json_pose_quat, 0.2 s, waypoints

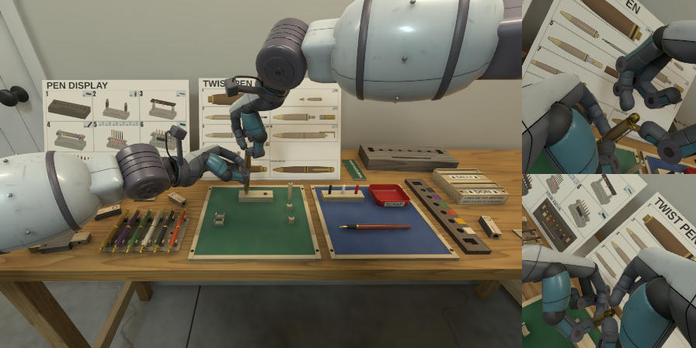R 806 30 140, 0 -2 -100, 88 47 -1, 9, tips 24 37 133, 26 79 135, 9 55 93. L 809 31 83, 8 -90 -42, -99 -13 9, 0, tips 25 -43 133, 27 -71 136, 9 -55 79. Base. Head 0 32. Camera 268 0 420, 85 0 -53, 0 -100 0
{"right": {"position": [0.806, 0.030, 0.140], "rotation": [0.006, 0.512, 0.859, -0.008], "gripper": 0.009, "thumb": [0.024, 0.037, 0.133], "index": [0.026, 0.079, 0.135], "middle": [0.009, 0.055, 0.093]}, "left": {"position": [0.809, 0.031, 0.083], "rotation": [0.383, 0.652, -0.535, 0.378], "gripper": 0.000, "thumb": [0.025, -0.043, 0.133], "index": [0.027, -0.071, 0.136], "middle": [0.009, -0.055, 0.079]}, "base": [0.000, 0.000, 0.000], "head": [0.004, 0.564]}

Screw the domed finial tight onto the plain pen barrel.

{"right": {"position": [0.809, 0.032, 0.139], "rotation": [0.000, 0.234, 0.972, -0.004], "middle": [0.008, 0.055, 0.093]}, "left": {"rotation": [0.385, 0.650, -0.538, 0.375], "thumb": [0.030, -0.061, 0.126], "index": [0.032, -0.048, 0.119], "middle": [0.009, -0.056, 0.079]}, "base": [0.000, -0.001, 0.000], "head": [-0.001, 0.576]}
